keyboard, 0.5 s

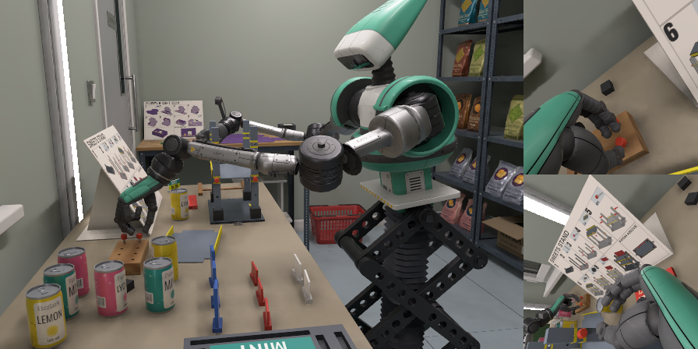R -189 189 1591, 10 1 -99, -90 42 -9, 20, tips 15 29 125, 23 65 125, 7 64 125, -10 40 66, -21 39 60. L -300 344 1056, -1 100 1, 99 1 15, 17, tips 15 -31 124, 23 -63 125, 6 -63 125, -10 -40 65, -21 -39 59. Base. Camera 1229, 0 20 98, 100 2 0

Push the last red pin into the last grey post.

L> d1 f12 x14 thumb 0 -6 1 index 0 9 1 middle 0 9 1
